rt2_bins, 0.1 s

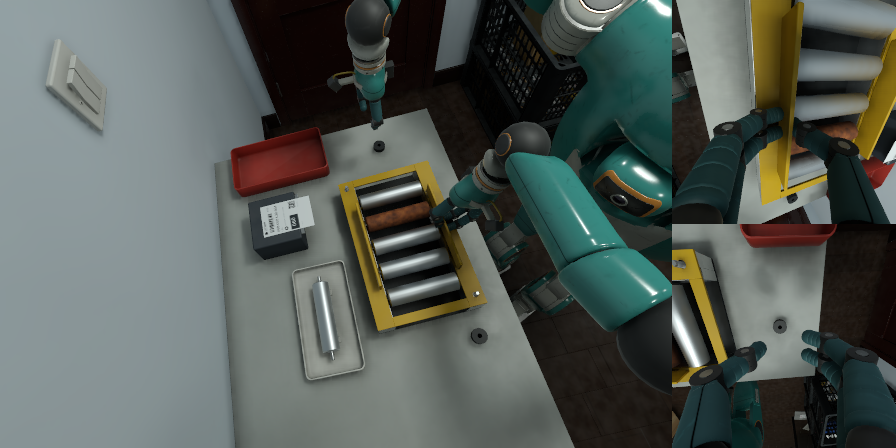R 347 -431 937, -3 -6 -100, -32 -94 7, 38, tips 0 -28 146, 12 27 147, -12 27 147. L 360 -148 876, 34 -11 -93, 88 -30 35, 0, tips 0 10 145, 12 -8 146, -12 -7 146. Base. Camera 634 30 1547, -12 -41 -90, -84 52 -13

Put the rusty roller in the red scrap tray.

0 128 128 128 128 128 128 178 128 128 128 128 128 128 128 128 128 128 128 130 128 126 128 255 128 128 128 128 128 128 128 128 128 128 128 128
